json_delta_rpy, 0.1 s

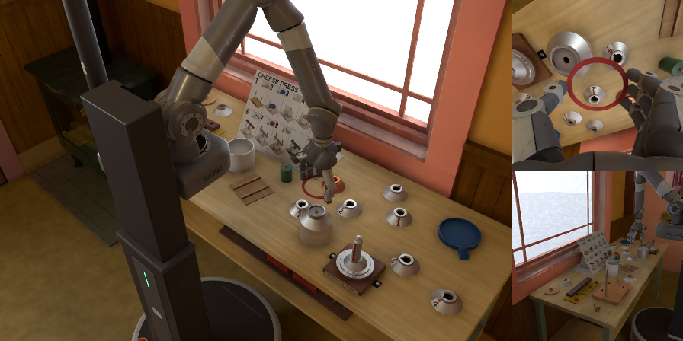R 398 -223 163, 1 3 -100, 45 89 3, 107, tips 0 -66 176, 30 57 178, 0 64 178, -30 58 178. Base. Camera -563 -915 1219, 54 55 -64, 68 -73 -5

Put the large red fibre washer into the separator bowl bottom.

{"arm": {"position": {"x": -9.9, "y": -26.0, "z": 7.3}, "grip": 0.60}}
